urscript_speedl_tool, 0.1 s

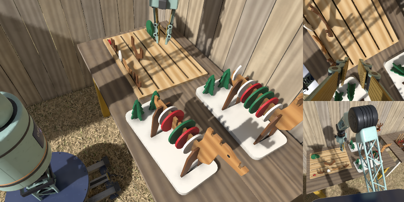R 60 598 907, 0 100 -1, 98 0 -21, 29. Base. Camera 875, 1 76 65, 100 -1 0

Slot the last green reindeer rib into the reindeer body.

speedl(in_tool([0.226, -0.066, 0.032, 0.00, 0.01, -0.44]), a=5)
rq_move(210)
set_base([0.000, 0.000, 0.00])
